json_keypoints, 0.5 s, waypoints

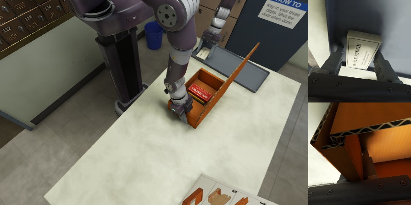R 472 -123 824, 42 1 -91, -3 100 0, 17. L 285 299 822, 4 -38 -92, 99 11 0, 67. Base. Camera 591 -453 1519, -36 36 -86, 73 69 -1
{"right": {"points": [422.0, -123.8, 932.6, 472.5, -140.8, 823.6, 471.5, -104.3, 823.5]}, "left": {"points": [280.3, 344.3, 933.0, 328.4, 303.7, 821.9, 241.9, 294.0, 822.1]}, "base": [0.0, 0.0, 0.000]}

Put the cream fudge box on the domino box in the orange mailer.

{"right": {"points": [421.1, -123.9, 930.8, 473.3, -137.5, 822.6, 472.5, -107.6, 822.6]}, "left": {"points": [279.5, 343.9, 932.2, 320.4, 303.1, 821.2, 249.8, 295.1, 820.8]}, "base": [0.1, 0.0, 0.000]}
